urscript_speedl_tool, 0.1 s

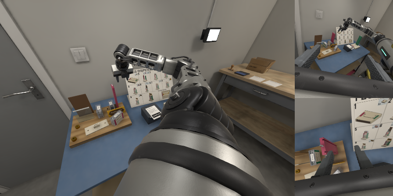R -160 283 581, -22 85 48, 90 -1 43, 51. L -406 61 -175, 34 16 93, 94 -7 -33, 110. Base. Head -66 37. Camera 558, 0 60 80, 100 0 0

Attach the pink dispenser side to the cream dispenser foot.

speedl(in_tool([0.058, -0.188, 0.037, 0.00, 0.00, 0.00]), a=5) # right
rq_move(137) # right
speedl(in_tool([0.000, 0.000, 0.000, 0.00, 0.00, 0.00]), a=5) # left
rq_move(0) # left
set_base([0.000, 0.000, 0.00])
set_head([0.00, 0.00])
